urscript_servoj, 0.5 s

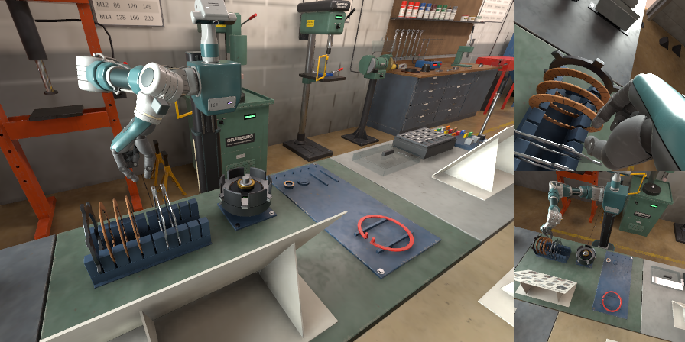R joints 113 54 -109 82 -106 106 -61, 573 -400 213, 6 10 -99, -11 -99 -10, 3, tips 15 34 124, 16 61 126, 6 43 74, -10 40 66, -22 39 60. Torso joints 695. Base. Camera 1167 -427 524, -75 45 -49, 50 86 2
servoj([1.9732, 0.9510, -1.9033, 1.4345, -1.8446, 1.8417, -1.0728])
rq_move(246)
set_thumb([0.015, 0.034, 0.124])
set_index([0.016, 0.061, 0.126])
set_middle([0.006, 0.043, 0.074])
set_ring([-0.010, 0.040, 0.066])
set_little([-0.022, 0.039, 0.060])
set_torso([0.695])
set_base([0.000, 0.000, 0.0000])

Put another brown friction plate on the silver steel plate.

servoj([1.9614, 0.9398, -1.9467, 1.3367, -1.9516, 1.7834, -1.2717])
rq_move(245)
set_index([0.016, 0.061, 0.125])
